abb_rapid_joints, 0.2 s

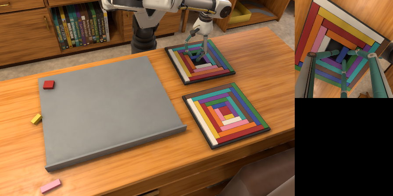R joints 139 7 -105 108 -63 73 95, 396 119 20, 0 -1 -100, -100 4 0, 30, tips 0 -24 199, 17 10 199, -17 10 199. Torso joints 135. Base. Camera 1135 -414 776, -58 24 -78, 33 94 4
MoveAbsJ [138.6,6.7,-104.7,108.0,-63.0,72.9,95.0], vmax, fine, tool0;
g_MoveTo 30.0;
Set_thumb [0.0,-24.4,199.2];
Set_index [17.0,9.9,199.1];
Set_middle [-17.3,10.2,199.1];
Set_torso [135.4];
Set_base [0.0,0.0,0.0];

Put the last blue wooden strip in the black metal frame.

MoveAbsJ [135.8,8.3,-104.3,105.3,-59.9,74.7,90.6], vmax, fine, tool0;
g_MoveTo 30.1;
Set_thumb [0.0,-24.4,199.1];
Set_index [17.0,9.7,199.2];
Set_middle [-17.3,10.1,199.1];
Set_base [0.0,0.2,0.0];
